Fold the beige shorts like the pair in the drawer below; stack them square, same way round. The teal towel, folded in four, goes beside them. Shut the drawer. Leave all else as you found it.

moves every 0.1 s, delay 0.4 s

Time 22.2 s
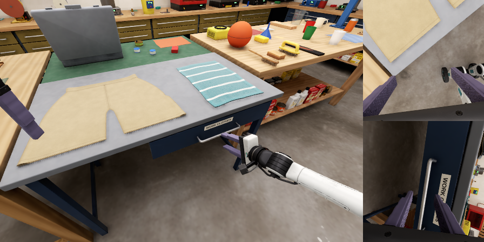C543 R555636366463550578479414545050e619576254 L404565313500600500599500490128e375503244 E506543

R491510518507500503500
R490513520508500503500
R491512520508501504500
R492509518
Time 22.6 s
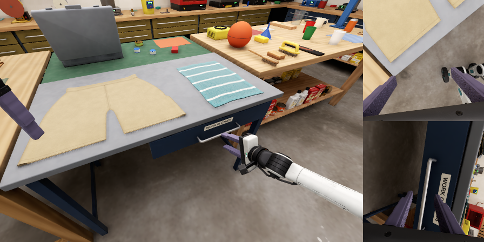C543 R555636367463549579479413545050e617578255 L404565313500600500599500490128e375503244 E506543

R493507515
R493506515
R494506513
R496503508500500500500
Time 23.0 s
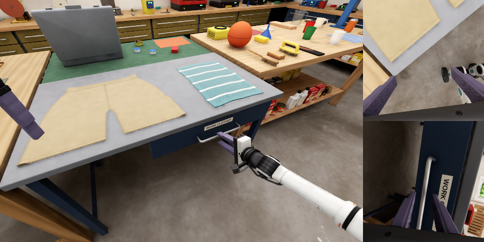C543 R551641376461538584484408535038e605588257 L404565313500600500599500490128e375503244 E506543

hold
hold
hold
hold
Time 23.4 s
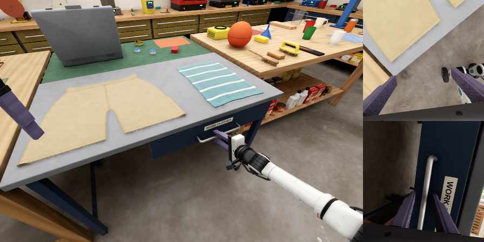C543 R548644382461538584484407534038e600587262 L404565313500600500599500490128e375503244 E506543

R501501499500500500462
hold
hold
hold
R501503499500500499500
